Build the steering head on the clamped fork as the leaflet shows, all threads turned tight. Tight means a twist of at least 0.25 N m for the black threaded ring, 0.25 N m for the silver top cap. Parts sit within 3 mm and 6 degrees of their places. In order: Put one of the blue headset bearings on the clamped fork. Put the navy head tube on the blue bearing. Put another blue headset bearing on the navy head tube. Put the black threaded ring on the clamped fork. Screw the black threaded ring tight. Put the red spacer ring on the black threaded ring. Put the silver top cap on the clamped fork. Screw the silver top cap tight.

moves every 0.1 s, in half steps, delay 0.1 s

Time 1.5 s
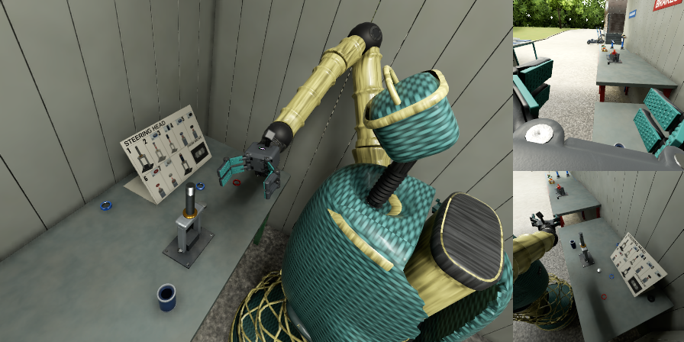C541 R512603353458508409413525542112e603540486

hold
R500504500
R500516500e500516500
R499532498e500534500
R500544500e498544501
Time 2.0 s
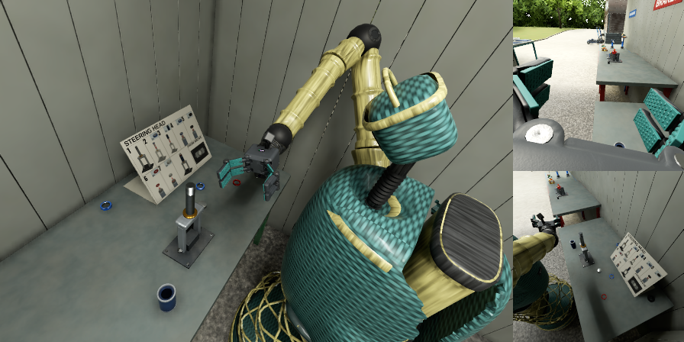C541 R512606353458508409413525542112e603541486

R500550500e494542501
R500546500e496540500
R499542498e497540499
R500538500e502540499
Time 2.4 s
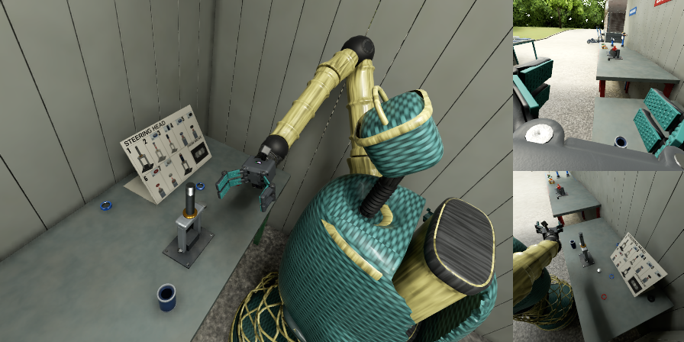C541 R512616353458507409413525542112e602550486

R500540500e502540499
R500540500e500540500
R499538498e500540500
R499530498e506538499
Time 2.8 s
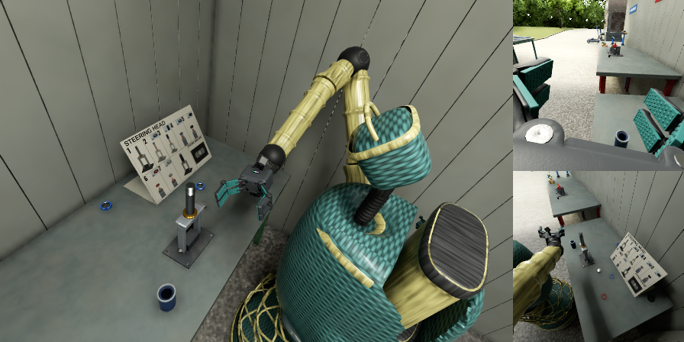C541 R512625353458507409413525542112e602559486

R500516500e511526500
Re507510501
hold
R499500498
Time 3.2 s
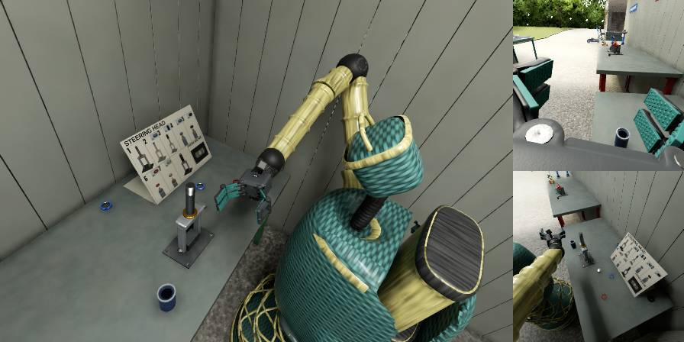C541 R512628353458507409413525542112e603565486

hold
R500500500500500500497
R493504518503506497500
R481510547507512495494
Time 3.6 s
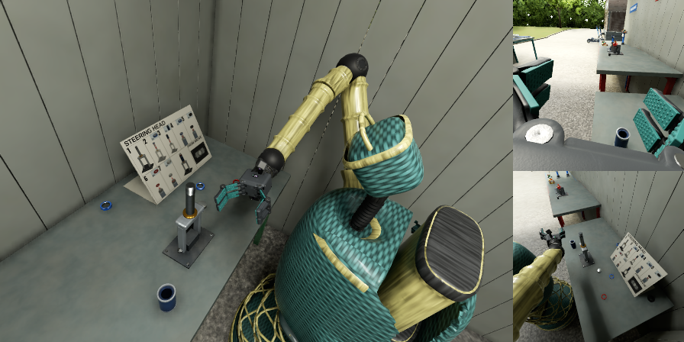C541 R511628353458508410413525543109e603564486

R473520573509518492500
R465528590512524488496
R463536595514526487500
R463540595516526486496
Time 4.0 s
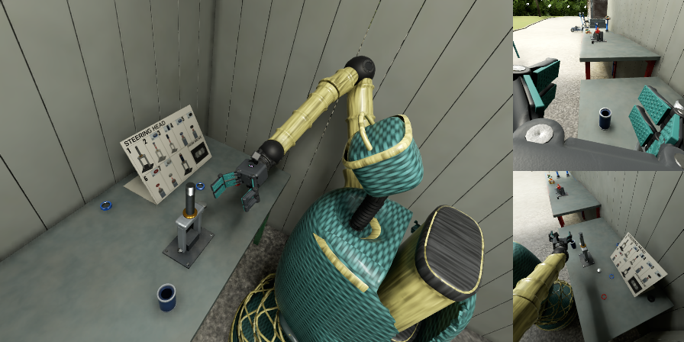C541 R505633370446518418423527557101e613566490

R463544595516526486500
R463546595516528486496
R464548592516528486500
R464550592516528486496
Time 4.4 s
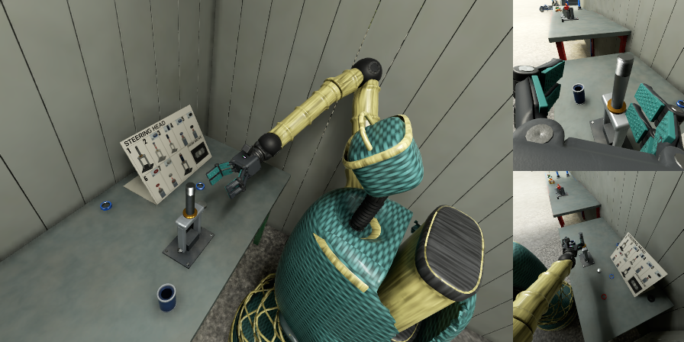C541 R497643391434532432438527574093e621567492

R463554590514526487500
R465556590516526486496
R466556587515528485500
R466556587516528486495
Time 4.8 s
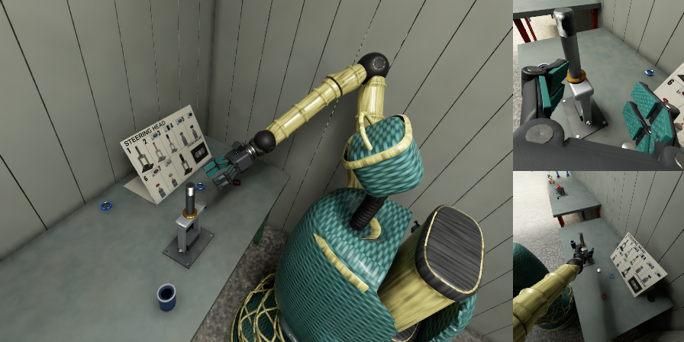C541 R489655411426545450456524587084e621560484

R465560585516528486500
R464562588516528486496
R467564584516528486500
R469566583516528486496
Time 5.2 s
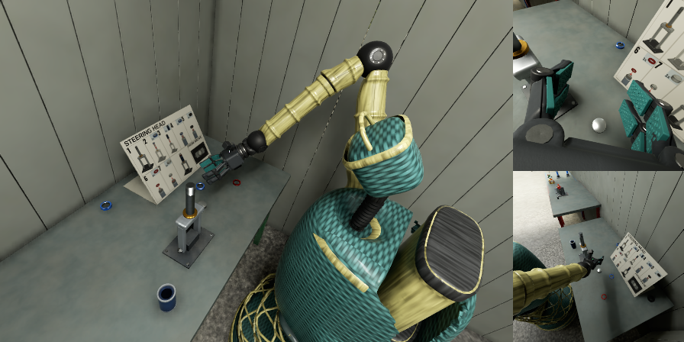C541 R482668430423556470476517595075e609548465

R469570579516528486500
R469574579516528486496
R471578574516528486500
R473580568516526486500
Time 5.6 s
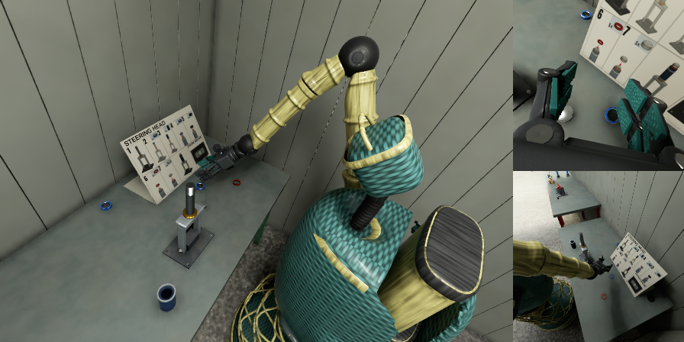C541 R475684448425566492497508600066e586544445

R479576553513522490500
R488564532508514494500
R496542515
hold
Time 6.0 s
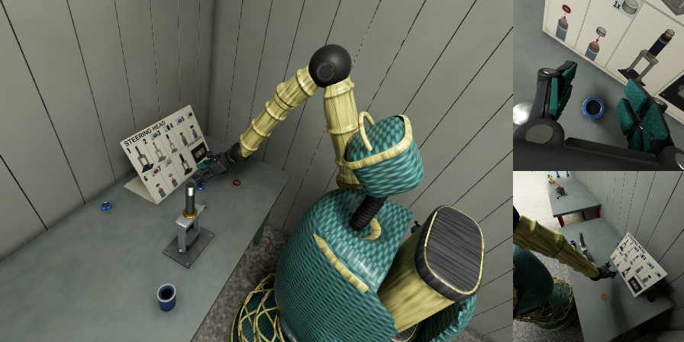C541 R472698458430571506510501600066e563550429

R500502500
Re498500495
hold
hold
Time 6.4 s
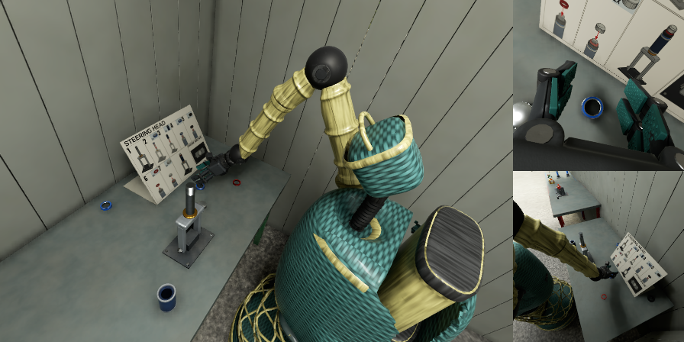C541 R472699458430571507510501599066e560551428

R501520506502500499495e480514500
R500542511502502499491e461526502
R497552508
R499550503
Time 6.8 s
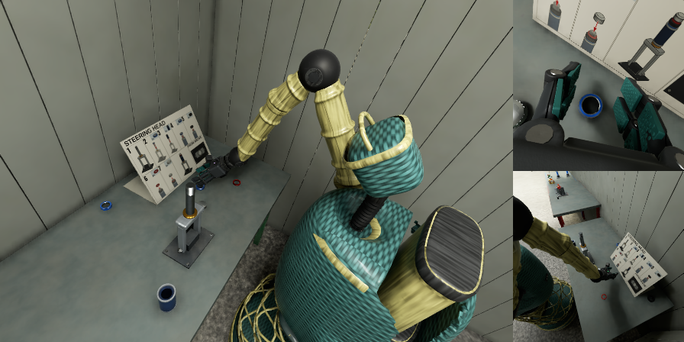C541 R472705460430571508511500599057e556554428

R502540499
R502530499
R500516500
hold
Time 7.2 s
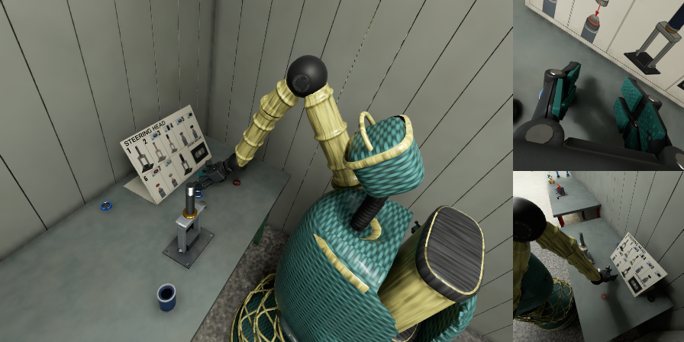C541 R471711460429570508511500599058e549559428

hold
R502498499504500498504
R502482499505500498508
R499468498
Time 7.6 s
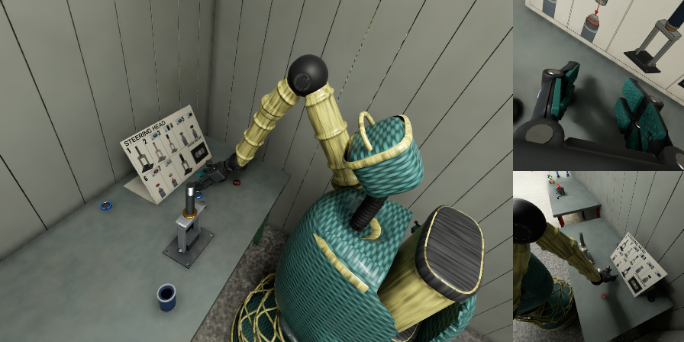C541 R472711460429570507511501599066e550559430

R499466498
R500480500
hold
hold
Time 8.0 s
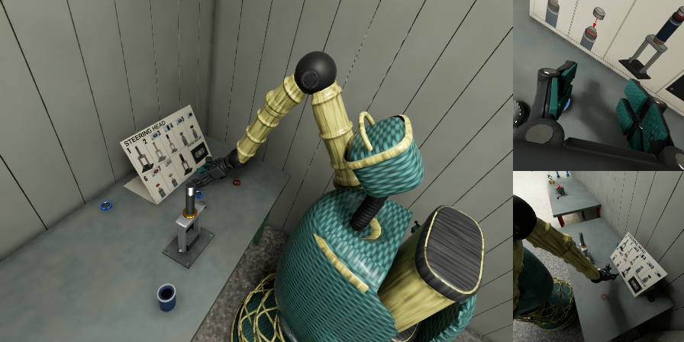C541 R472706460430571508511499599066e553555427

R499496483500496500500
R499490463498492501500
R502486449498492501500
R500486445500492500500
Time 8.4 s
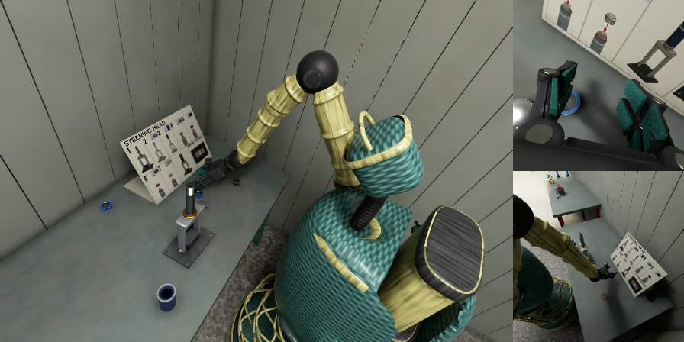C541 R472704455429571505507500600066e554554426

R500494454500492500500
R500502470
R501504487
hold
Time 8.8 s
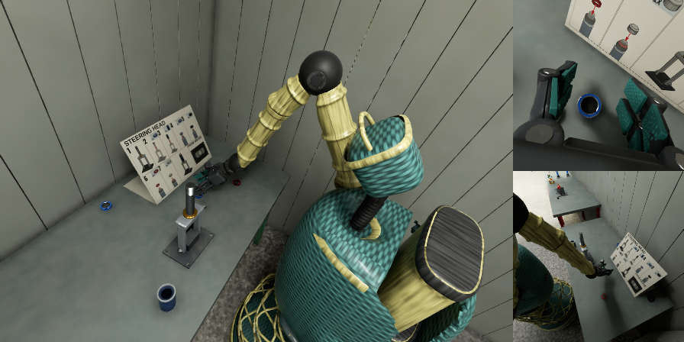C541 R472704446429571503504500600066e555553420

hold
hold
R498516501500498500494
R498532501500498500491
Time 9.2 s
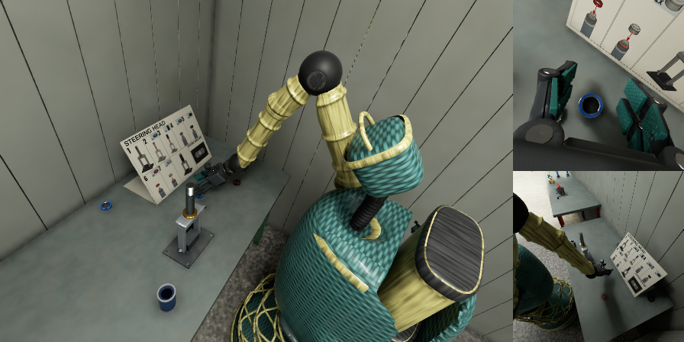C541 R472704446429570502503500600066e555553420

R499536503e474522516
R501530502e484518529
R500524500e489516529
R500520500e491514524
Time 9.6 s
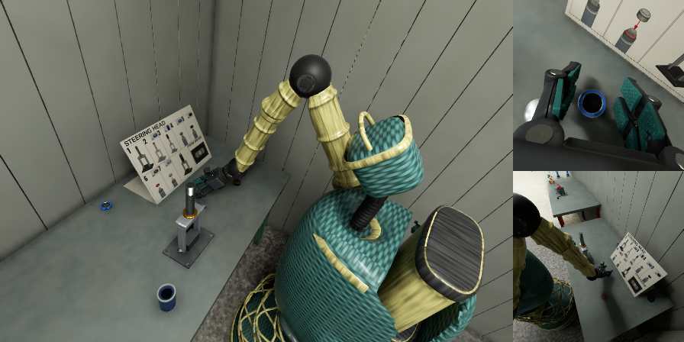C541 R472711446429571502502500600057e550557424

R500512500e495508513
Re497502503
hold
hold
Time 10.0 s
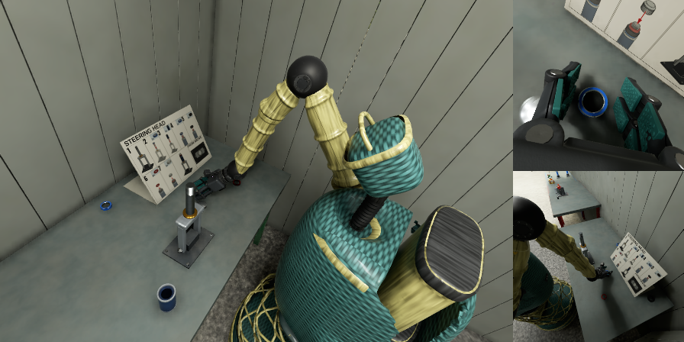C541 R472713446429570502502500600057e548559427

R500500500499500498460
R500500500499500498460
R499500498500500500460
R499500498500500500460
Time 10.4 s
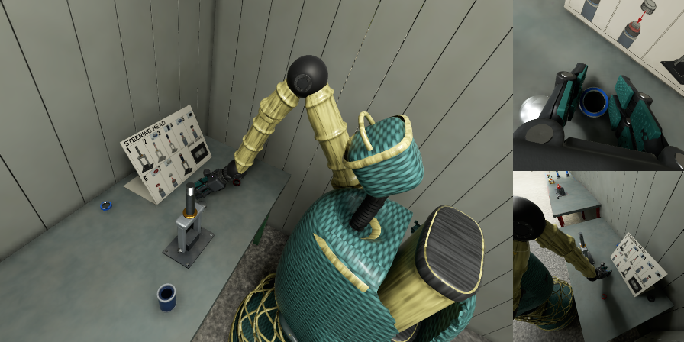C541 R472713446430571502503500600040e549559427

R500494500
R500470500
R502440499500498500500
R501412497
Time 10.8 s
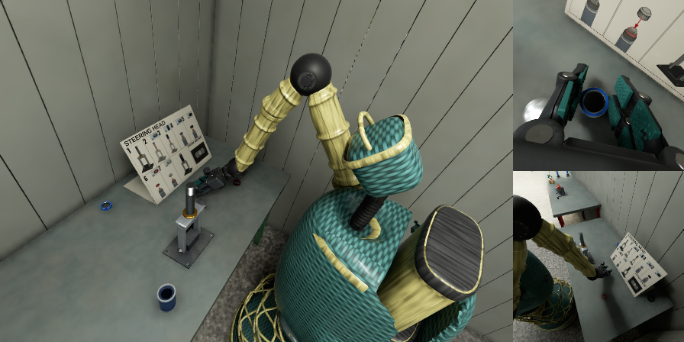C541 R471709446430571502502500600040e551557427

R501398497500498500500
R500394496498496501500
R500390496
R499392494500496500500
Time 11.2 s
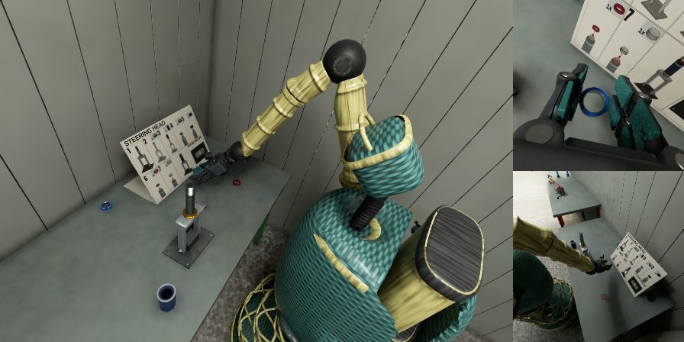C541 R472687445429571500501501600040e572545430

R500392489
R499392487501498502500
R501390487
R502392484500496500500
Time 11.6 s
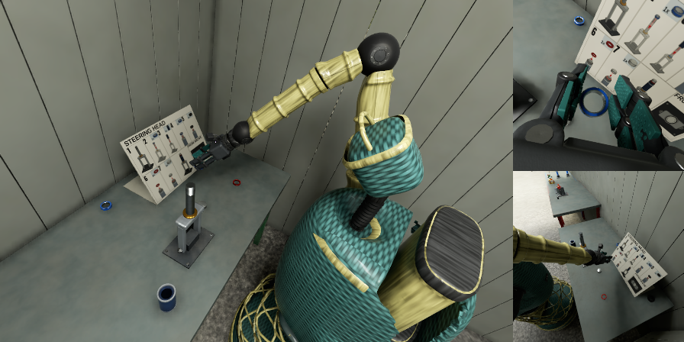C541 R472663443429571499499500600040e595538437

R500394480
R499394478498496501500
R501396471e567518558
R501398467e555520555
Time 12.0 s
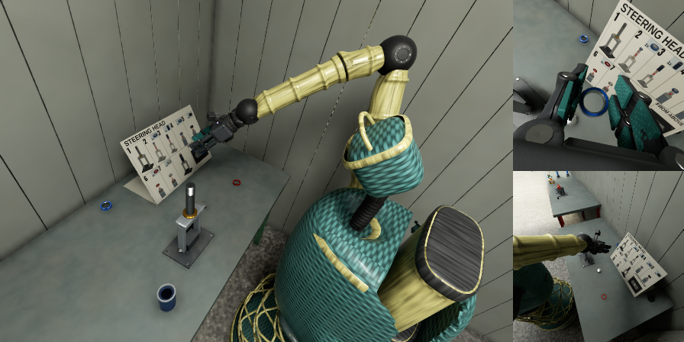C541 R472640438429571497496500600040e615539449

R501398462500496500500e544526560
R502402455e529532566
R503406451e513536564
R500412441498498501500e498532555
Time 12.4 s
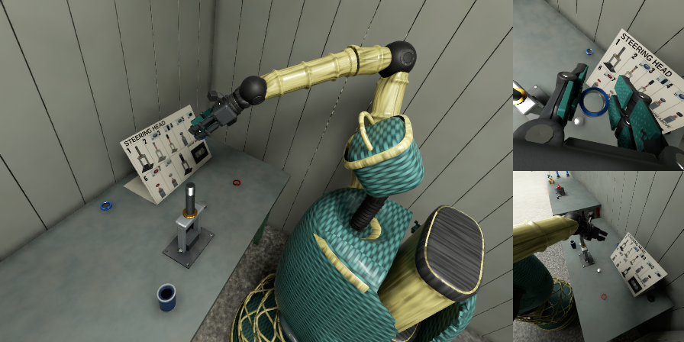C541 R472618429430571496495500600040e625544461

R502422429498496501500e483530547
R503436416e472520530
R503454407498496501500e470502500
R502480399e463494486
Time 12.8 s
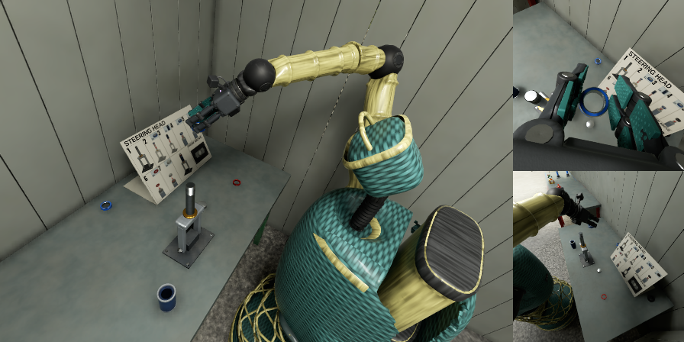C541 R473602413430571495493500600040e622550470

R504508395500496500500e459490476
R504540404e451494482
R503562416e454492479
R500582435498496501500e463486466
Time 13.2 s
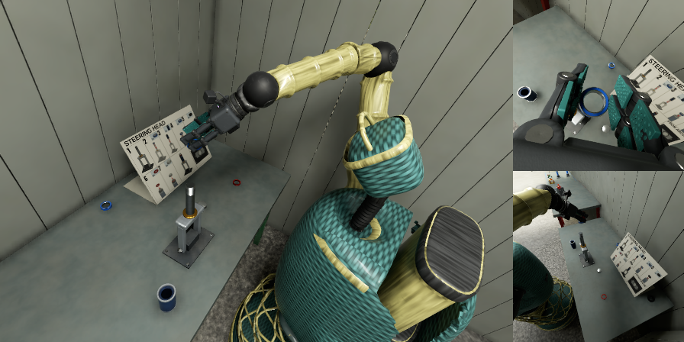C541 R474606391430571494491500600040e613548466

R501588452e462494477
R503576472500498500500e460510504
R500560491500498500500e469512509
R501530497
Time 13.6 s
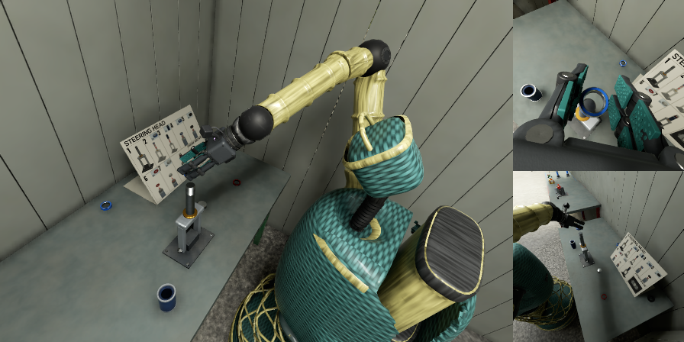C541 R475623383430571492489500599040e604547462

hold
hold
hold
R497512499
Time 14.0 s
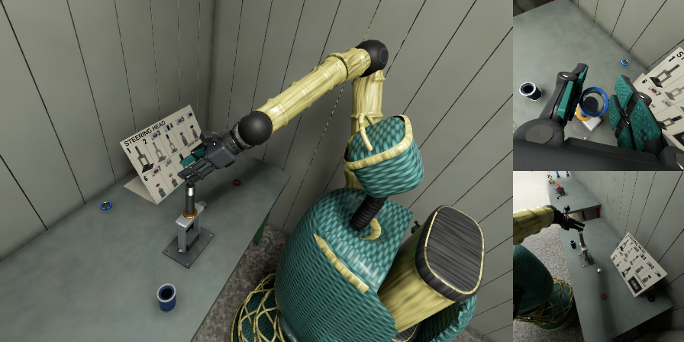C541 R475625382430571492489501599040e603547462

R497522499
R497526499
R497524499
R499522498
